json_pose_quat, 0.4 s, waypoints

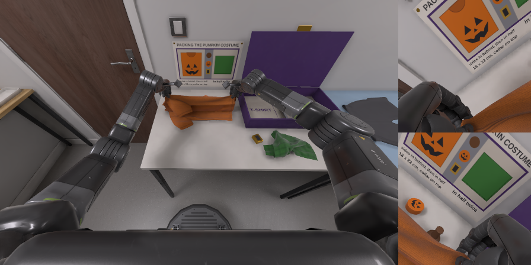R 684 -190 950, 17 1 -99, 98 7 17, 0, tips 17 46 121, 21 59 126, 3 53 125, -13 49 122, -28 51 110. L 687 171 951, 17 0 -99, -99 0 -17, 0, tips 16 -47 121, 22 -59 126, 5 -55 124, -12 -51 122, -28 -53 109. Base. Head 0 52. Camera 76 -1 1421, 60 0 -80, 0 -100 0
{"right": {"position": [0.684, -0.190, 0.950], "rotation": [0.056, 0.681, 0.728, 0.062], "gripper": 0.000, "thumb": [0.017, 0.046, 0.121], "index": [0.021, 0.059, 0.126], "middle": [0.003, 0.053, 0.125], "ring": [-0.013, 0.049, 0.122], "little": [-0.028, 0.051, 0.110]}, "left": {"position": [0.687, 0.171, 0.951], "rotation": [0.060, -0.704, 0.705, -0.061], "gripper": 0.000, "thumb": [0.016, -0.047, 0.121], "index": [0.022, -0.059, 0.126], "middle": [0.005, -0.055, 0.124], "ring": [-0.012, -0.051, 0.122], "little": [-0.028, -0.053, 0.109]}, "base": [0.000, 0.000, 0.000], "head": [-0.001, 0.906]}

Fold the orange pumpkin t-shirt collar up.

{"right": {"position": [0.662, -0.190, 0.931], "rotation": [0.080, 0.664, 0.737, 0.093], "thumb": [0.022, 0.080, 0.099], "index": [0.019, 0.032, 0.113], "middle": [0.005, 0.043, 0.119]}, "left": {"position": [0.665, 0.172, 0.931], "rotation": [0.088, -0.701, 0.702, -0.088], "thumb": [0.021, -0.079, 0.100], "index": [0.019, -0.033, 0.114], "middle": [0.005, -0.045, 0.119]}, "head": [0.001, 0.906]}
